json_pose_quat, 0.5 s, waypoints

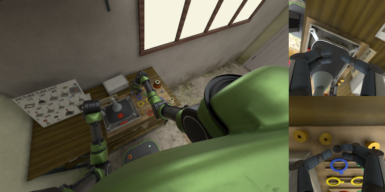R 608 -189 817, 0 0 -100, 10 -100 0, 20, tips 0 -19 129, 12 18 131, -12 18 131. L 480 146 952, 0 0 -100, 94 33 0, 19, tips 0 18 130, 12 -18 131, -12 -17 130. Base. Camera 96 -30 1640, 47 -23 -85, -43 -90 0
{"right": {"position": [0.608, -0.189, 0.817], "rotation": [0.001, -0.999, -0.049, 0.001], "gripper": 0.020, "thumb": [0.000, -0.019, 0.129], "index": [0.012, 0.018, 0.131], "middle": [-0.012, 0.018, 0.131]}, "left": {"position": [0.480, 0.146, 0.952], "rotation": [0.001, -0.580, -0.815, -0.001], "gripper": 0.019, "thumb": [0.000, 0.018, 0.130], "index": [0.012, -0.018, 0.131], "middle": [-0.012, -0.017, 0.130]}, "base": [0.000, 0.000, 0.000]}

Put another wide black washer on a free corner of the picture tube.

{"right": {"position": [0.608, -0.189, 0.810], "gripper": 0.019, "index": [0.012, 0.017, 0.131], "middle": [-0.012, 0.019, 0.131]}, "left": {"middle": [-0.012, -0.017, 0.131]}}
